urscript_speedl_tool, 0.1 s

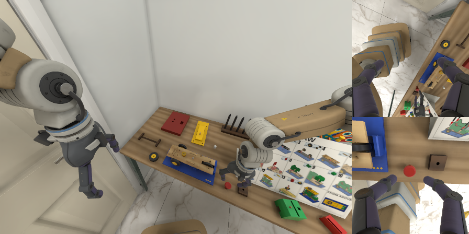R 248 559 204, 0 100 0, 92 0 -39, 49, tips 0 -33 146, 0 32 147. L -179 305 145, 0 100 1, -4 -1 100, 100, tips 0 59 146, 0 -58 146. Base. Head -7 41. Camera 1400, 0 66 75, 100 0 0

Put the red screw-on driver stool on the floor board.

speedl(in_tool([-0.002, -0.002, 0.045, 0.00, 0.00, 0.00]), a=5) # right
rq_move(156) # right
set_thumb([0.000, 0.000, 0.000]) # right
set_index([0.000, 0.000, 0.000]) # right
speedl(in_tool([0.000, 0.000, 0.000, 0.00, 0.00, 0.00]), a=5) # left
rq_move(52) # left
set_thumb([0.000, 0.000, 0.000]) # left
set_index([0.000, 0.000, 0.000]) # left
set_base([0.000, 0.000, 0.00])
set_head([0.00, 0.00])
